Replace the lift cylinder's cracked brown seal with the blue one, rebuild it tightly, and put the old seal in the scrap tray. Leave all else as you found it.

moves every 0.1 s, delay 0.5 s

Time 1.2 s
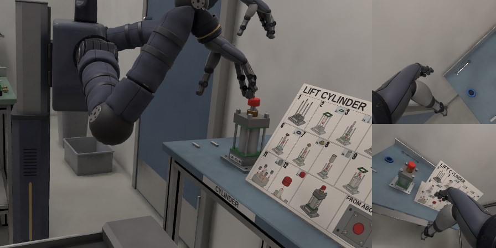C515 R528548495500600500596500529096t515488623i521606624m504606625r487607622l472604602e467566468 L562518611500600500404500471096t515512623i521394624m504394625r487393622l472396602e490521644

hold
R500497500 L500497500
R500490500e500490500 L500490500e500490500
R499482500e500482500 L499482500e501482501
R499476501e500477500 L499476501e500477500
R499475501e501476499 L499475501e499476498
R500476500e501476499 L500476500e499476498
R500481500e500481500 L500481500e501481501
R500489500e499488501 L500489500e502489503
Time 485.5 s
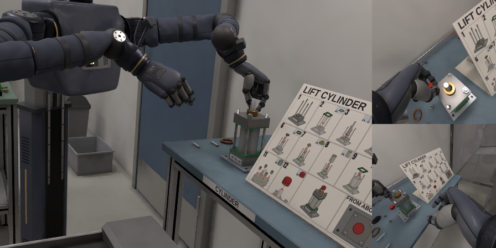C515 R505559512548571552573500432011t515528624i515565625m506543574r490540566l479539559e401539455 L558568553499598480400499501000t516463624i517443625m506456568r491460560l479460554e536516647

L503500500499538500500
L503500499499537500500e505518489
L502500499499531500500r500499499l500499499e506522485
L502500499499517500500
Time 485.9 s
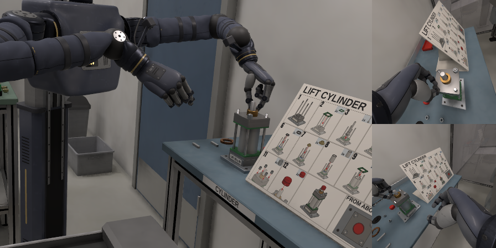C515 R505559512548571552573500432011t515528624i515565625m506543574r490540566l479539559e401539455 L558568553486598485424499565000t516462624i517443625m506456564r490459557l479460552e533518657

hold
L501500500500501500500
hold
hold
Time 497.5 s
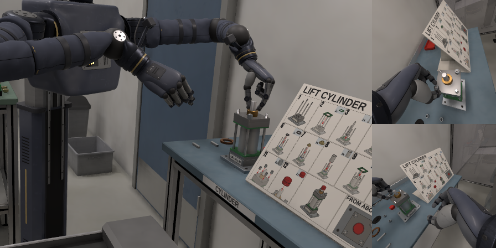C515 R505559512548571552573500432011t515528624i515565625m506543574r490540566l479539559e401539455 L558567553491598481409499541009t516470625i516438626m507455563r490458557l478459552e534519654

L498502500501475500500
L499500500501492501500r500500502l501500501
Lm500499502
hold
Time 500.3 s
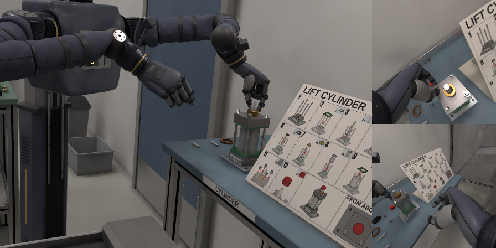C515 R505559512548571552574500432011t515528624i515565625m506543574r490540566l479539559e401539455 L558568553503598480402499480000t515464624i516442625m507456568r490460560l479460554e537515636

L501501499499538500500m500499498r500499499l500499499
L501500499499538500500
L501500498500538500500
L500500498500532500500e505521486
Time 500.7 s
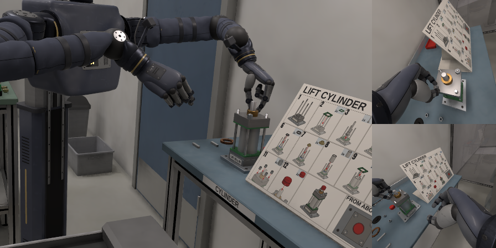C515 R505559512548571552573500432011t515528624i515565625m506543574r490540566l479539559e401539455 L558568553489598483415499553000t515464624i516442625m507456565r490459557l479460552e534517654

L499500499499518500500
hold
hold
hold
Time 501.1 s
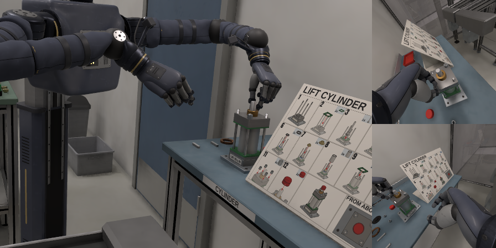C515 R505559512548571552573500432011t515528624i515565625m506543574r490540566l479539559e401539455 L558568553481598491458500591001t515465624i516442625m507455563r490458556l478459551e534521657

hold
L500499500500488500500t501489497i502510497
L500498501500476500500t500498500i500502500
L499497501501468500500t500501500i500498500
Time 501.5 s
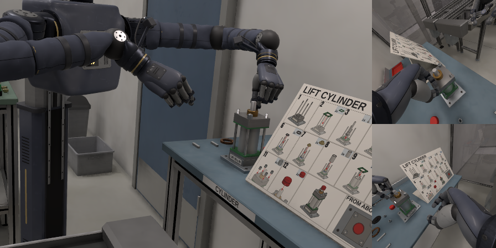C515 R505559512548571552573500432011t515528624i515565625m506543574r490540566l479539559e401539455 L558568553480598495479501598001t515465624i516442625m507455562r490458556l478459551e535526653

L499497501501463500500t501502500i500498500
L499497501500459500500t501503499i499497499
L499498501500457500500t501503500i499497500
L499499500500456500500i499497500
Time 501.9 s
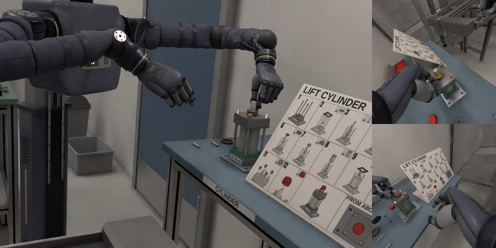C515 R505559512548571552573500432011t515528624i515565625m506543574r490540566l479539559e401539455 L558568553480598493467500595002t515466624i516442625m507455562r490458556l478459551e535526654

L499500500500453500500m500500502r500501501l500501501
L499500500500450500500i500499500r500501504l501502503
L499501500501450500500m500500505l501502505e506494453
L499503499501450500500m500503506r500501507
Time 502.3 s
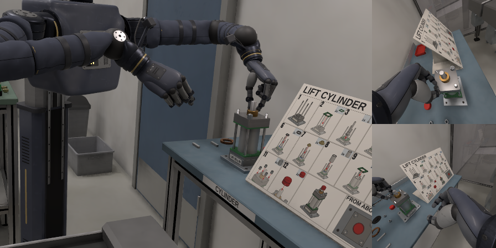C515 R505559512548571552573500432011t515528624i515565625m506543574r490540566l479539559e401539455 L558567553487598484422500562006t515468624i515439625m507455562r490458556l478459551e534521657

L498504499501449500500m499501507e500493446
L498504499501455501500m499500505r500501505l500500502e495482450
L499501500502475500500m500499504r500500502
L499500501501492500500l500500502
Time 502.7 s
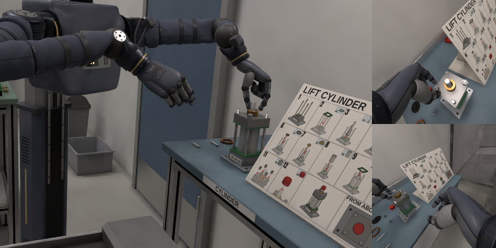C515 R505559512548571552573500432011t515528624i515565625m506543574r490540566l479539559e401539455 L558567553501598478400500496009t515470625i515436626m507455564r490459559l478460553e536519647

Lm500500502
L500500501l500500502
hold
Lt500497500i500502500
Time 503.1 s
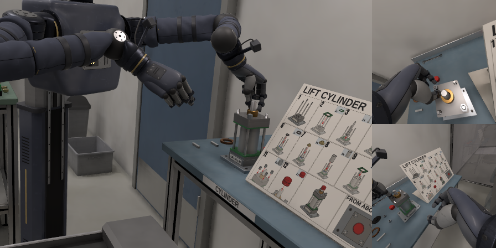C515 R505559512548571552573500432011t515528624i515565625m506543574r490540566l479539559e401539455 L558568553514598484425500434009t515470625i515436626m506457572r490460565l479461557e537514624

Lt500494500i501506500
hold
Lt500494500i501506500
Lt500498499i500503499
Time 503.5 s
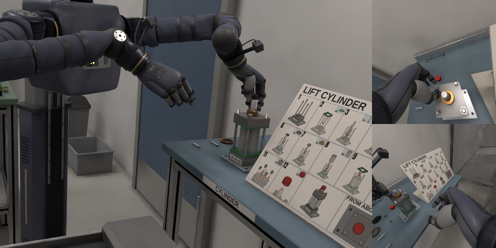C515 R505559512548571552573500432011t515528624i515565625m506543574r490540566l479539559e401539455 L558568554514598484426500433009t515470625i515436626m506457574r490460566l478461559e537514623

Lt500492497i501509497m500500499r500500499l501500499
Lt501486494i502515494m500500497r500500497l501500497
Lt501482494i503519493
Li503518493m500500497r500500497l501500497
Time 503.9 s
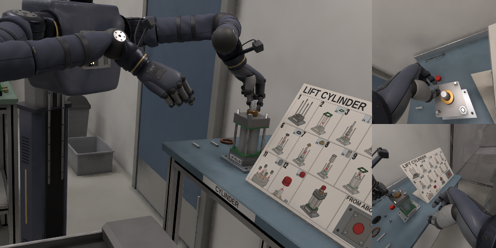C515 R505559512548571552573500432011t515528624i515565625m506543574r490540566l479539559e401539455 L558568553514598484426500433003t515466625i516440626m506457574r490460566l478461559e537514623

L500500500500514500500m500500497r500500497l501499498
L501500501500533500500m500500497l501499498
L501500502500547501500t502484494m500500497r500500497l500500498e501499548
L501500503500554500500
L501500503500555500500m500500497r500499497l500500498
L501500502500553500500e493505548
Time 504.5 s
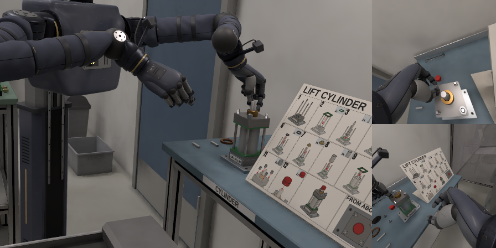C515 R505559512548571552573500432011t515528624i515565625m506543574r490540566l479539559e401539455 L558568553514598484424500435000t515464624i516441626m506456571r490460562l479461556e537514625

L501500501499549500500t498485494i503515494m500500497l500499498
L501500501499543500500e495505523
L502500502499539500500t497486494m500499498r499499499l500499499
L503500501499537500500
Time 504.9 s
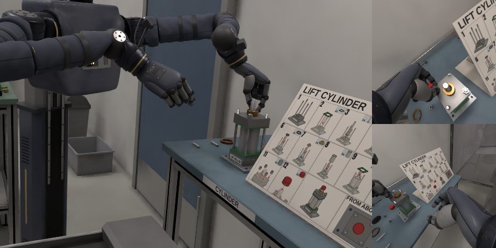C515 R505559512548570552573500432011t515528624i515565625m506543574r490540566l479539559e401539455 L558568553502598480400499490000t517463624i516444625m506456568r490460559l479460554e537514641

L503500500499537500500
L503500500499537500500m500500499r500499499l500499499
L503499500499533500500e505521487
L503499500499519500500
